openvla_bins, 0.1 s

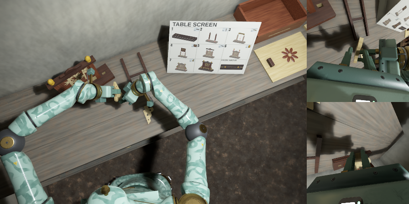R -146 -13 1114, -61 34 72, -35 70 -62, 19. L -178 -49 1078, 47 -5 88, 88 3 -47, 33. Base. Camera 1212, 0 -26 -96

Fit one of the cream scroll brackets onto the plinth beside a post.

128 128 128 128 128 128 0 128 127 130 128 128 128 75 128 128 128
